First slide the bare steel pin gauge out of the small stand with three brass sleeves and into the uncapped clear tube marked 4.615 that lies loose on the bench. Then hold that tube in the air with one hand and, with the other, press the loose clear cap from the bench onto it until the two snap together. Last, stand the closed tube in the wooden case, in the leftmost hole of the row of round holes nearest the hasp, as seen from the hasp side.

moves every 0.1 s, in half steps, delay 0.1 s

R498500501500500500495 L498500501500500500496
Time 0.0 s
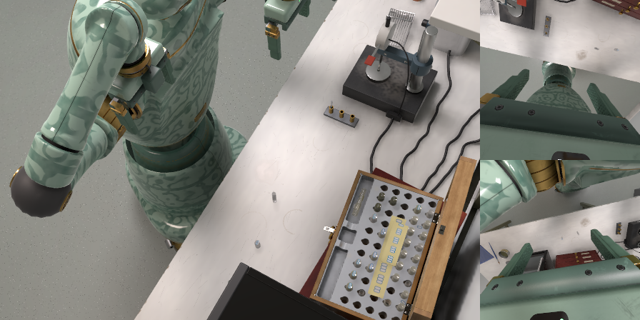C563 R438718392500600501551499586110e399703345 L504731437499600500450500413110e522700502

R504514500504508500500 L501506502499498498500
R515538499512518501494 L504518504498496496491
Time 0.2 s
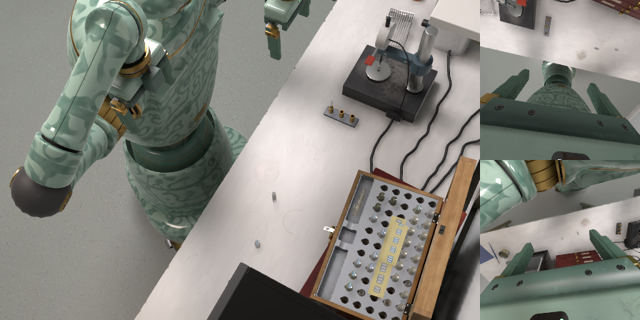C563 R438718392501600501552499586105e399703345 L504731437500600500450500413106e522700502

R523554497517526503500 L509530504498494492500
R525560496519528502494 L512536505497492490494
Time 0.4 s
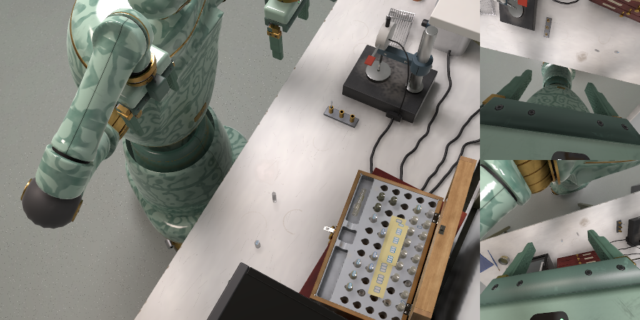C563 R440724392500600507559494581100e403708341 L505734437501600500452500412101e523701503

R523560497519530502500 L510540506497492490500
R524560499521530503494 L511546508497492490493
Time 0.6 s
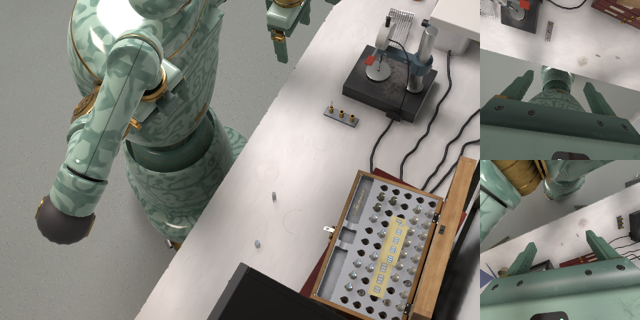C563 R443730391500599514567489573094e406715337 L506738438506600499454502411095e524703504

R526562498521530503500 L513550509496490488500
R525562496519530502495 L513550509496490488494
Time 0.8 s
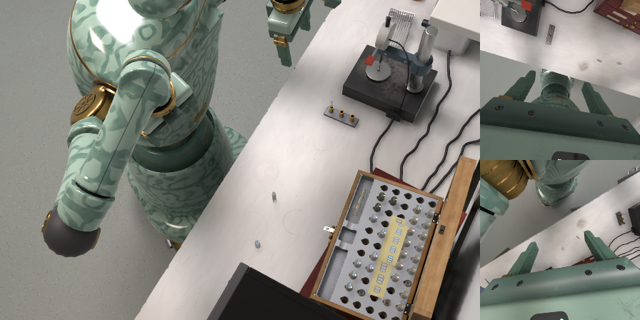C563 R446737391501598522575485564088e406722334 L507744439510600498457502410088e526706505

R525560496519530502500 L513548509496490488500
R526560498519530502494 L513548509496490487493
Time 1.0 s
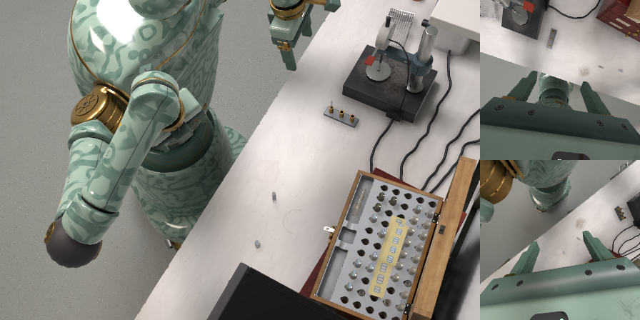C563 R449744390503596529582481554083e405729331 L509749439514599497461503408082e528708506

R528560497519530502500 L513550509496490487500
R528558497519530502494 L512550510496490488493
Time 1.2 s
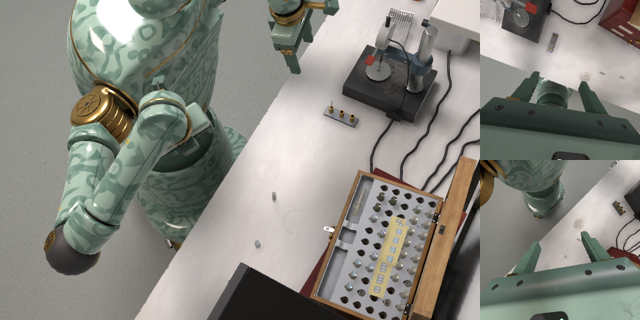C563 R452751390506593535588479542077e403735330 L511755440520598496465503406075e530710507

R527560496519530502500 L512550510496490488500
R527560496519530502495 L513550509496490488494
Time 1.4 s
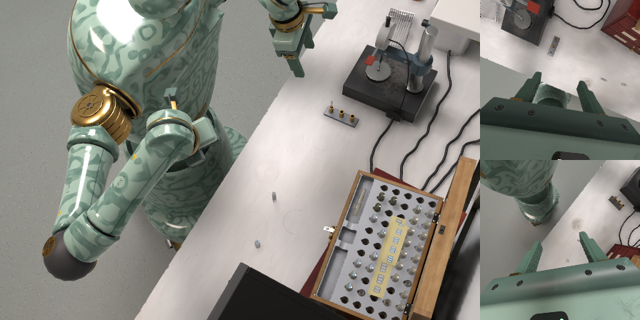C563 R456758389509591541593477530071e400740329 L512761441524597496469504405068e531713507

R527558496521530501500 L513548507496490488500
R527558496521530501494 L513548509498490487493
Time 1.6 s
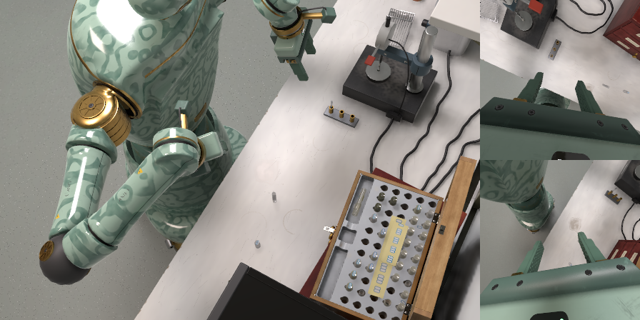C563 R459765389513587547596476517066e396745328 L514766442529596495473504404062e532715508

R527558496519530502500 L513548509498490487500
R527558496519530502494e467518505 L512550510496490488494
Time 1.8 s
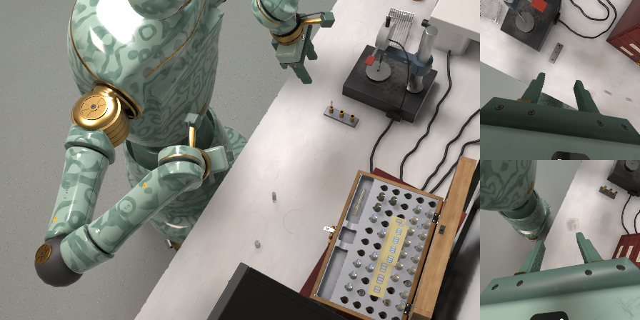C563 R462771388518584552597476504060e392749328 L515772443534594496477504403055e533717507

R529558495519532502500 L512550510496490488500
R529558495519532502494 L513548509496490488493
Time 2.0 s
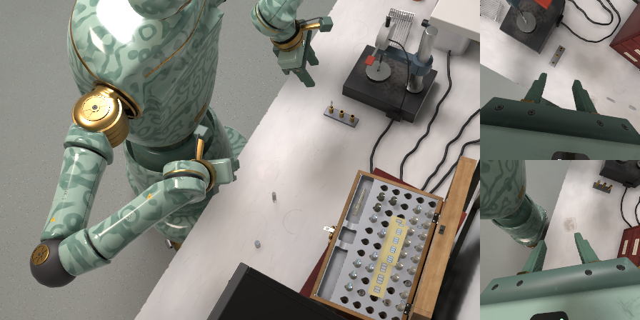C563 R465778387524580555597477491054e388751329 L517778444538592496481504402049e534719507

R529558495519530502500 L513548509496490487500e513528489
R530558492520530504495 L513550509496490487494e511526486
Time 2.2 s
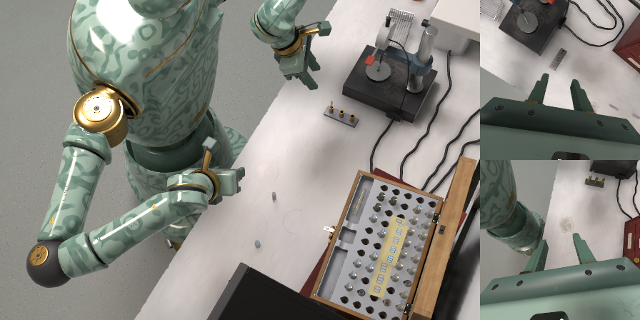C563 R469785387530576558595479478048e386753329 L518783445542590497485503401042e535721506

R530558492519530502500 L512550510496490488500
R530558492519530502494 L512546510496490488495
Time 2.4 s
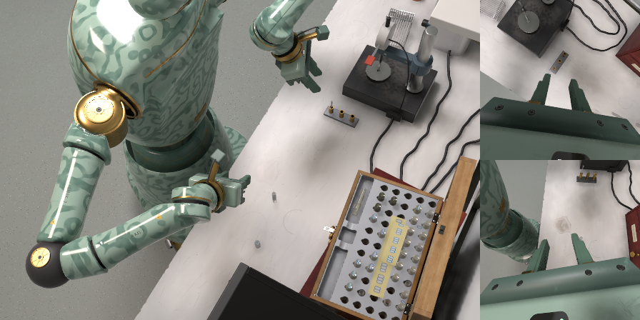C563 R472792386535572560592483466043e384756330 L520789446547588497489502401036e537725504

R530556492519530502500 L512542510496492488500
R530558492519530502494 L511540508497492490497
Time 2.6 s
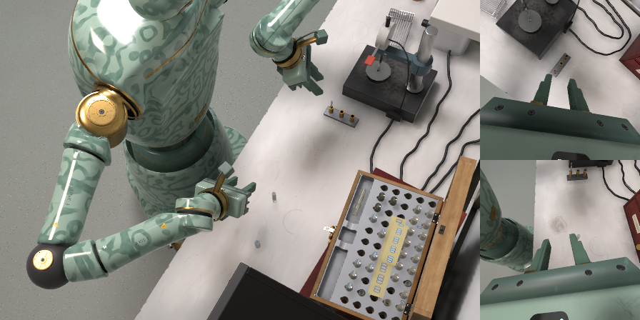C563 R475798385542568561588487454037e383758330 L521794447551586498493502400031e537727502

R531560491519532502500 L510534506498492492500
R531558491519530502500 L507526505499494494500
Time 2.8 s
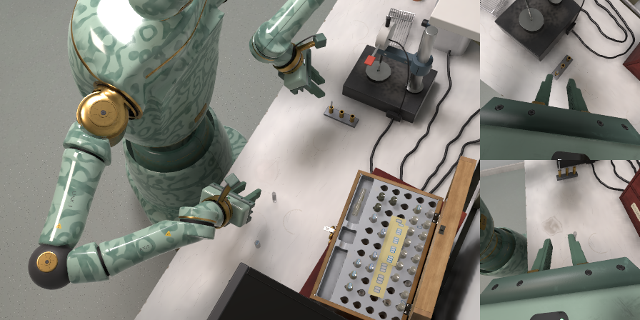C563 R479805384548564560582491444031e383761330 L522799448554584498496501400028e538729501

R525550492516526501500 L503520505497496495500
R520538495512520501500 L503516505498496496500
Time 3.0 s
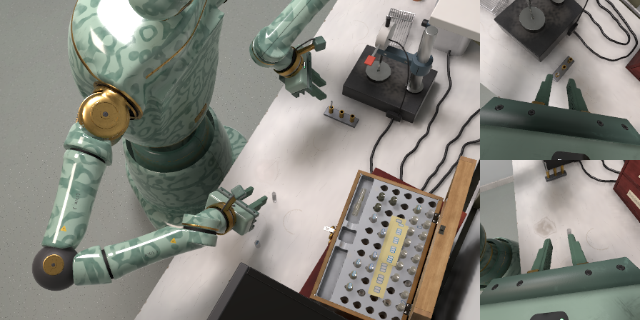C563 R482811383554560559576497435031e384764330 L523801448556583499498501400028e538730499

R512522496507514501500 L502508504
R504510498503506501497 L500502500499500498497
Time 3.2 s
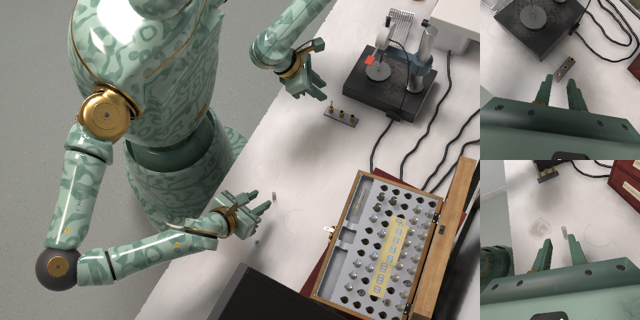C563 R484815382558558558571500430031e384766331 L523803449557582499499500400028e538731498

L500500500499500498497
hold
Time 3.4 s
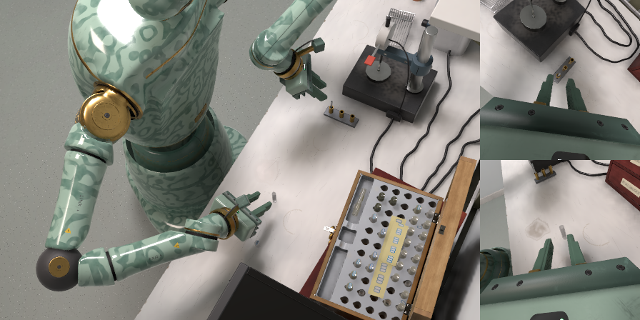C563 R484816382558558557570500428028e385766331 L523803449558582499499500400025e538731498

hold
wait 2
R503500501 L500502500
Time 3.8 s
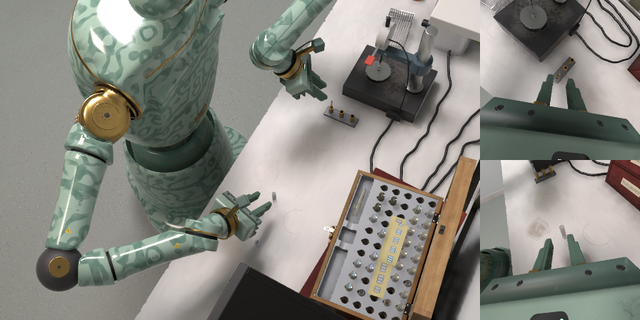C563 R484816382558558557570500429028e385766331 L524803449558582499499500400025e538731498

R512512505 L509518500
R522526509 L518536500
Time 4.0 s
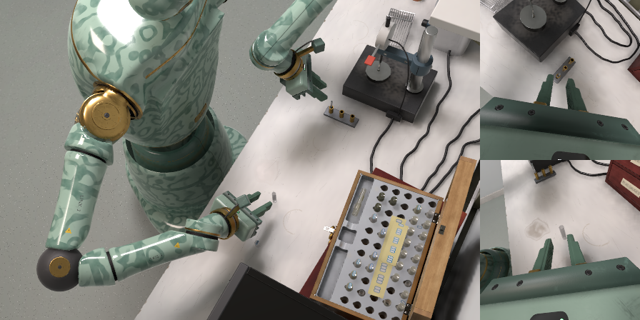C563 R485816382558558557570500429028e385767331 L524804449558582499499500400025e538731498

R524528513e533516499 L522542500
R521524514 L521536501
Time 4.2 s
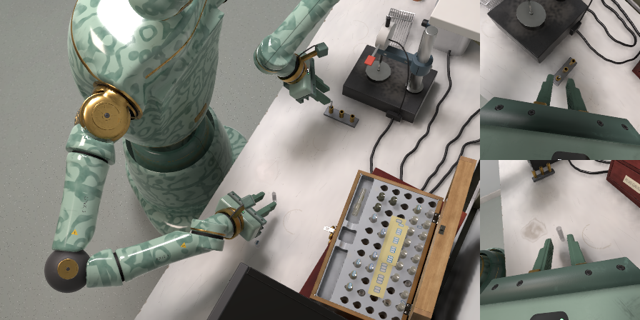C563 R488820383558558557570500429028e388769331 L526809449558582499499500400025e539734498

R516518514 L516528501
R514514515 L514522502
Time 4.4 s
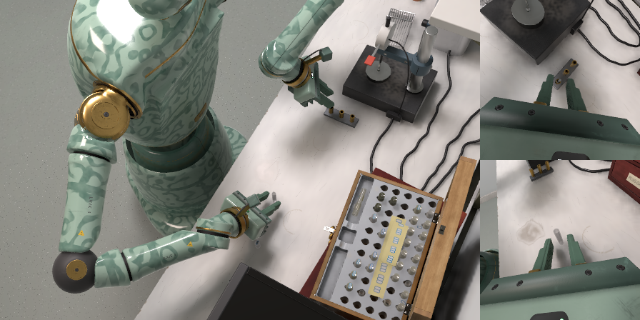C563 R490822385558558557570500429028e391770330 L529812449558582499499500400025e539736499

R509506509 L509512500
hold
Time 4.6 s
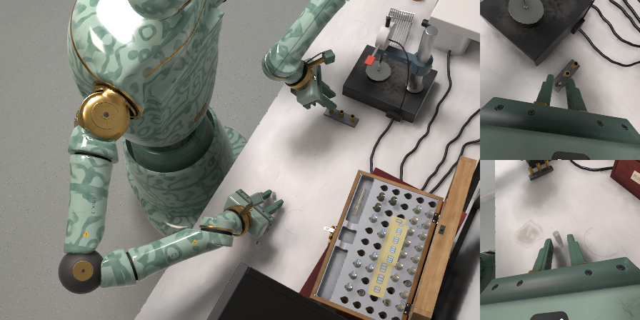C563 R492824386558558557570500429028e394772331 L530815449558582499499500400025e540738499

L498498501
R498500501500500500472 L498498501500500500475
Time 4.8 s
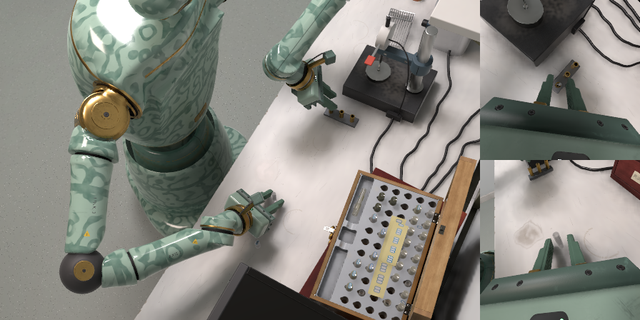C563 R492824386558558557570500429028e394772331 L530815449558582499499500400025e540738499

hold
hold
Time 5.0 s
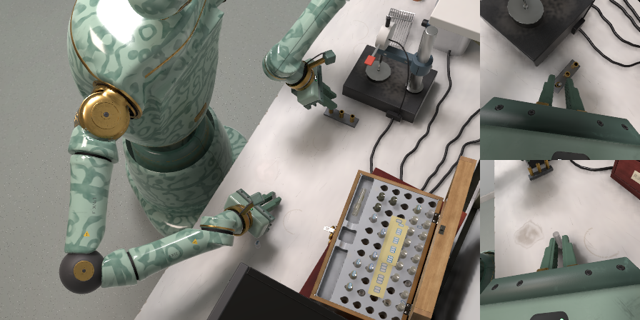C563 R492824386558558557570500429009e394772331 L530815449558582499499500400006e540738499

hold
hold
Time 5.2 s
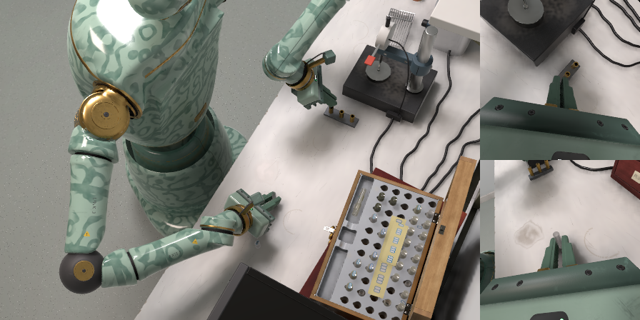C563 R492824386558558557570500429009e394772331 L530815449558582499499500400004e540738499

hold
hold
hold
L500498500
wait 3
R500474500 L498478501
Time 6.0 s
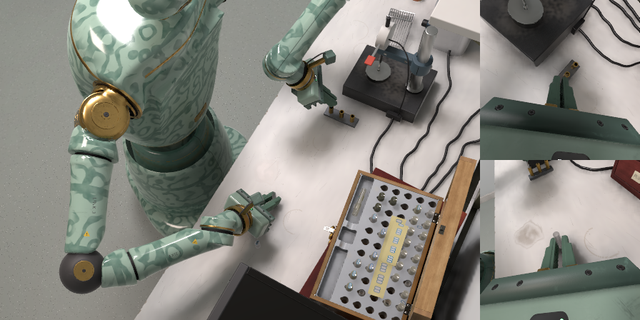C563 R491824386558558557570500429009e394772331 L530815449558582499499500400004e540738499

R499450498 L498458501
R489442492500498500500 L497452499
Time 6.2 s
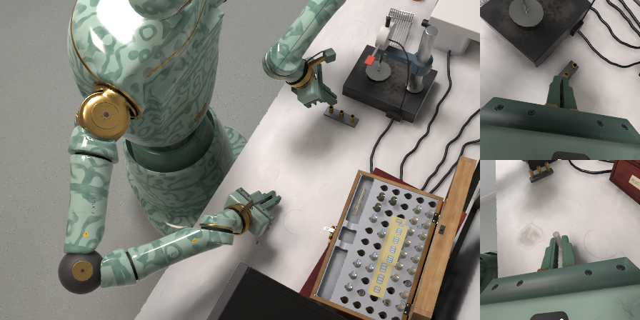C563 R492820386558558557570500428009e394771330 L530812449558582499499500400004e540737500

R479450486500496500500 L493454495500502500500
R467466474500490500500 L481460480500512500500
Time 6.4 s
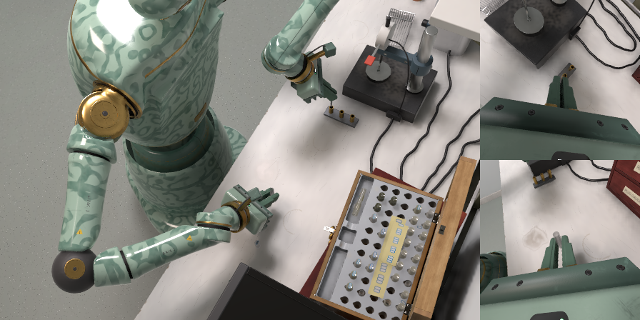C563 R490814385558558557570500429009e392768330 L530807448557582499499500400004e539733501

R455482464500486500500 L468468467502522499500
R449490461502486499500 L455474451502528499500
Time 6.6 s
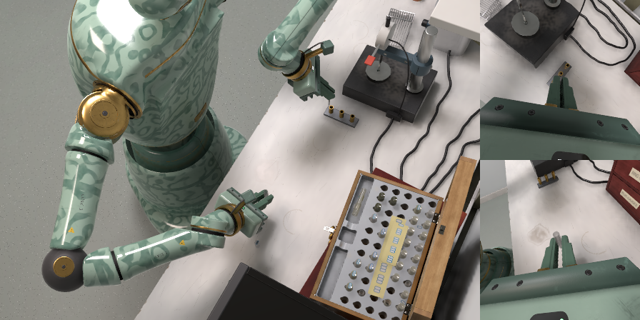C563 R486811382555558560573500432009e388766330 L527802446557582496493500400004e538730501

R448494459502486499500 L445478440500534500500
R448494459500486500500 L442480437498536501500
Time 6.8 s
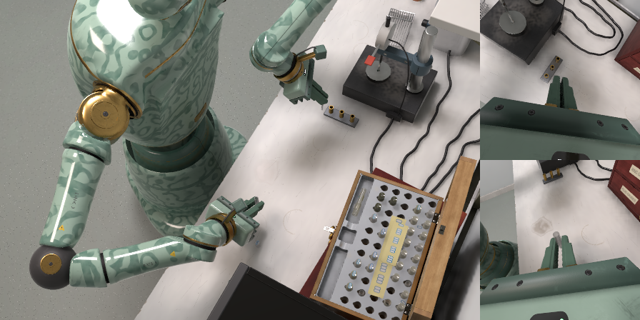C563 R480810377552557563577500436009e383763331 L522800440557582490482501402003e537728496

R448494459500486500500 L442482437498536501500
R448496459500484500500 L442482437500536500500e486500453
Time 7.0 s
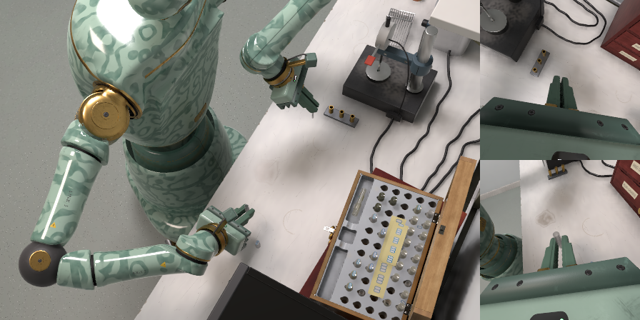C563 R474809372549557566580500440009e378761332 L516798433555582482468500405003e535727490

R451496460500484500500 L440480438500536500500
R459496467498488501500 L441480440500536500500
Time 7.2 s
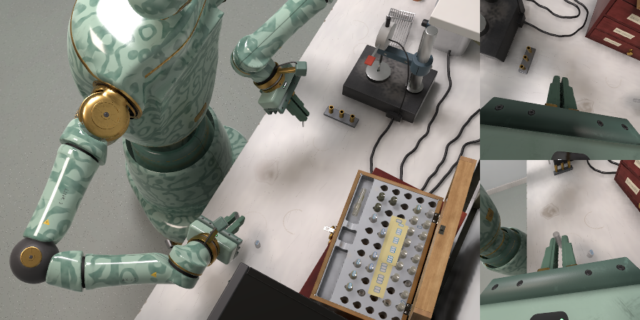C563 R469809368545557568583500445009e374759333 L509796426552582475456500410003e533726485

R469498478498492501500 L441480440500538500500
R484500490 L440480438498536501500
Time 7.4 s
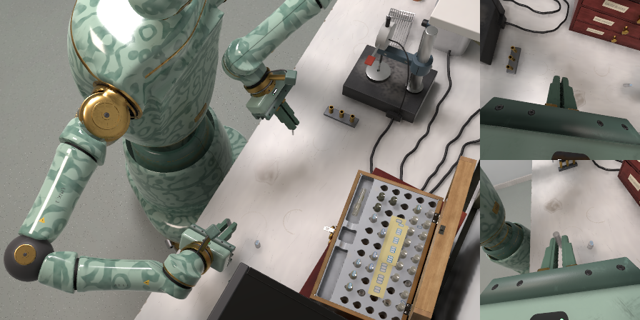C563 R464808364543557570585500448009e372757334 L503794419548582468444501417003e531725480

R496500497 L440480438498536501500
L441480440500536500500
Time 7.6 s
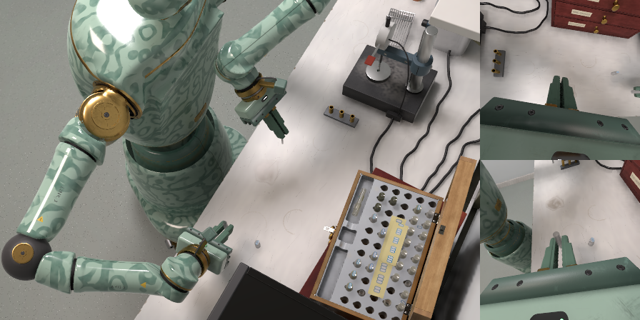C563 R463809364542557570586500449009e371757334 L496792412543582462433500426003e528725476

R500498500 L439480441500536500500e480504465
L439480441498536501500e481508467
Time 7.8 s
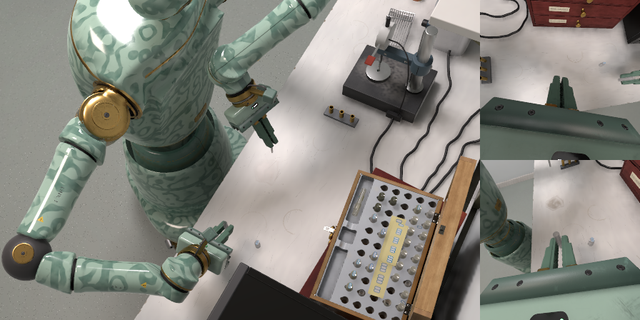C563 R463809364542558570586500449009e371757334 L490789405537582456423501436003e526724471

L439480441498536501500e482508469
L439480441498536501500e479508468
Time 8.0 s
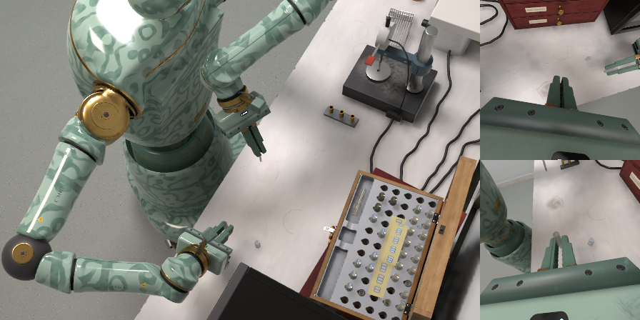C563 R463809363542558570586500449009e371756334 L483787398531582451415500447003e523725467

L439480441500536500500e480508470
L439482441500536500500e479514468
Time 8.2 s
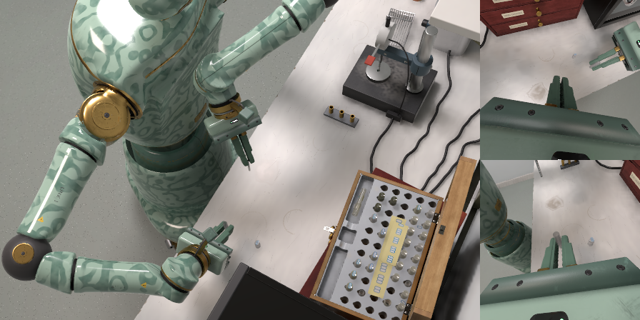C563 R463808363542558570586500449009e371757334 L476785392524582448409500459003e521726464

L444484441498536501500
L454488436498534501500
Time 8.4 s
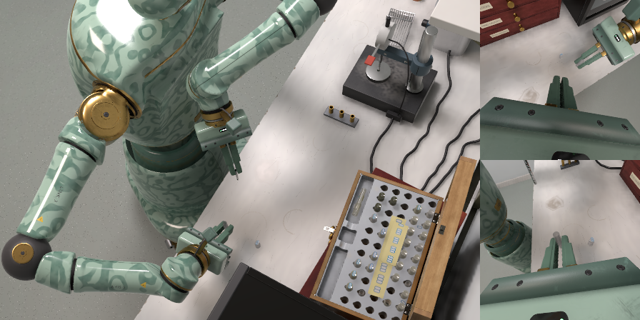C563 R463809364542558570586500449009e371757334 L470783385516582445404500473003e518727460

L462494429498530501500
L476502425500526500500
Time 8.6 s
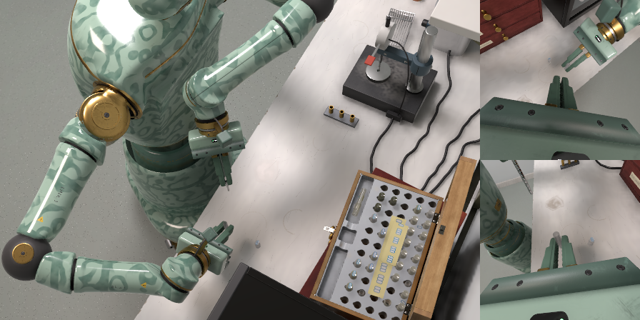C563 R463808363542558570586500449009e371757334 L465782377509582443401500485003e515728456

L490508427500522500500
L497510441498516501500
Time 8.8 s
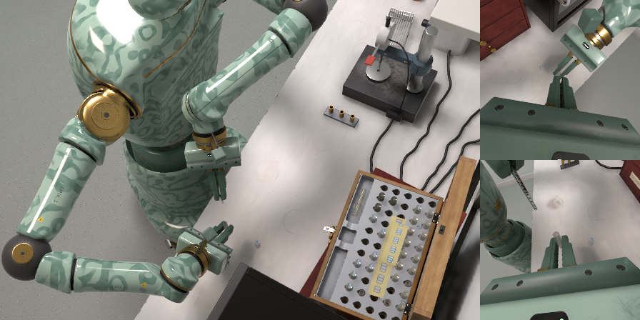C563 R463808363542558570586500449009e371757334 L463783369503582443400500494003e512731452

L500506460498510501500
L501502479
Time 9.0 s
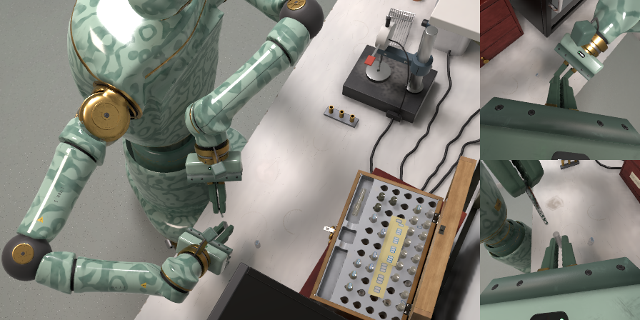C563 R463809363542558570586500449009e371757334 L462784363500582443400500500003e510734450

hold
hold
